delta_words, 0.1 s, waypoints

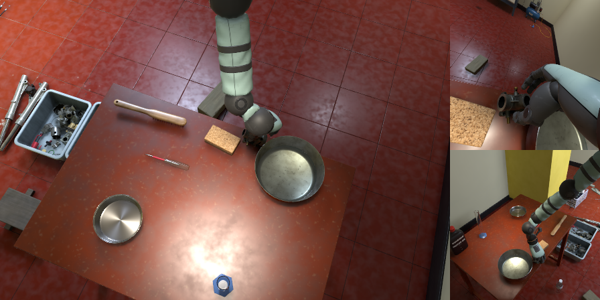R 116 1022 492, -18 98 -9, 62 19 76, 53, tips 15 12 124, 24 80 125, 5 80 125, -11 41 65, -27 37 58. Base. Camera 1087, 1 92 39, 100 -1 0

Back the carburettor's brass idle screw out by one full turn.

R right 0 close 1t500501500i500500500m500500500r500499501l500500501 B501500500
